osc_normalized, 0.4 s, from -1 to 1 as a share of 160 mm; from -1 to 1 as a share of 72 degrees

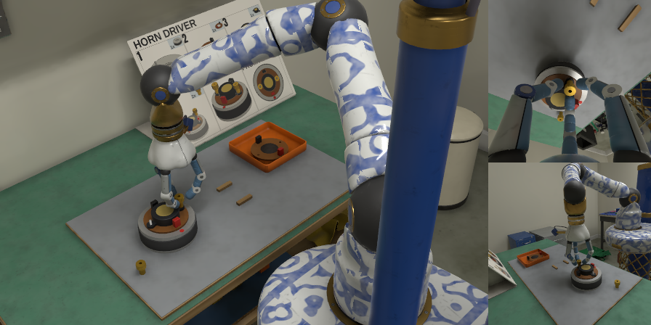R 517 56 89, 0 0 -100, -100 -4 0, 25, tips 0 -20 146, 18 10 146, -18 11 147. Base. Camera -289 537 834, 63 -51 -59, -66 -75 -5

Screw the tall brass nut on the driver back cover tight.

[0.000, 0.000, 0.000, 0.000, 0.000, 0.021, 0.72, 0.000, 0.018, 0.002, -0.021, -0.013, 0.000, 0.016, -0.014, -0.003, 0.000, 0.000, 0.000]
